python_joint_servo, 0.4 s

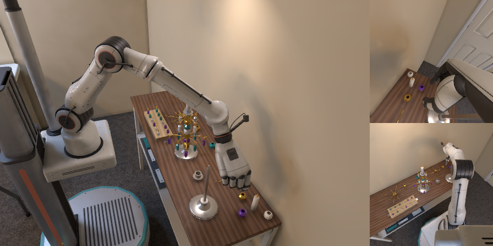R joints 33 31 91 -49 44 78, 621 -430 174, 20 7 -98, -3 -100 -8, 29, tips 21 31 177, 22 102 178, 9 62 105, -14 57 94, -31 55 84. Torso joints 506. Base. Camera 170 -952 945, 30 74 -60, 93 -36 3
arm.servo_j([0.570, 0.536, 1.593, -0.861, 0.769, 1.364])
arm.gripper.move(0.029)
arm.move_thumb(0.021, 0.031, 0.177)
arm.move_index(0.022, 0.102, 0.178)
arm.move_middle(0.009, 0.062, 0.105)
arm.move_ring(-0.014, 0.057, 0.094)
arm.move_little(-0.031, 0.055, 0.084)
torso.move(0.506)
base.move(0.000, 0.000, 0.000)

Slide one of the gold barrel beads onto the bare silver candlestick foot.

arm.servo_j([0.447, 0.751, 1.513, -1.186, 0.844, 2.042])
arm.gripper.move(0.030)
arm.move_index(0.021, 0.102, 0.178)
arm.move_ring(-0.014, 0.058, 0.094)
arm.move_little(-0.030, 0.055, 0.084)
